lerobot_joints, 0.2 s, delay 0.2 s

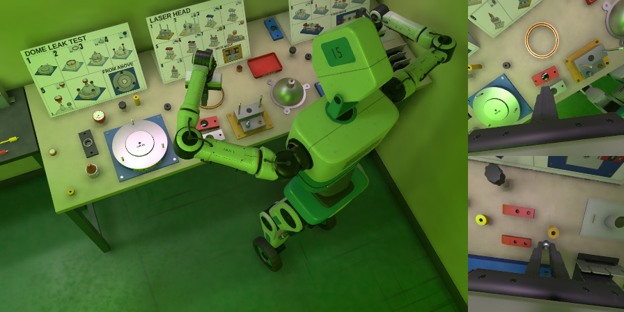R joints 105 89 -119 94 -91 76 -161, 366 -547 887, 0 0 -100, -25 -97 0, 18. L joints 107 48 -98 96 -78 93 8, 481 247 1047, 0 0 -100, -63 -77 0, 0. Torso joints 398. Base. Camera -273 755 2506, 31 -29 -91, -60 -80 5
{"right_j1.pos": 104.8, "right_j2.pos": 89.2, "right_j3.pos": -118.7, "right_j4.pos": 93.9, "right_j5.pos": -90.8, "right_j6.pos": 75.9, "right_j7.pos": -160.6, "right_grip.pos": 14, "left_j1.pos": 106.7, "left_j2.pos": 47.5, "left_j3.pos": -97.9, "left_j4.pos": 95.8, "left_j5.pos": -78.3, "left_j6.pos": 93.2, "left_j7.pos": 8.5, "left_grip.pos": 0, "t1.pos": 397.9, "forward.pos": 0.0, "left.pos": 0.0, "turn_left.pos": 0.0}

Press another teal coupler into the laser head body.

{"right_j1.pos": 105.6, "right_j2.pos": 89.8, "right_j3.pos": -117.5, "right_j4.pos": 94.5, "right_j5.pos": -90.9, "right_j6.pos": 77.9, "right_j7.pos": -160.6, "right_grip.pos": 0, "left_j1.pos": 106.8, "left_j2.pos": 47.6, "left_j3.pos": -97.9, "left_j4.pos": 95.8, "left_j5.pos": -78.3, "left_j6.pos": 93.2, "left_j7.pos": 8.5, "left_grip.pos": 0, "t1.pos": 397.9, "forward.pos": 0.1, "left.pos": 0.0, "turn_left.pos": 0.0}
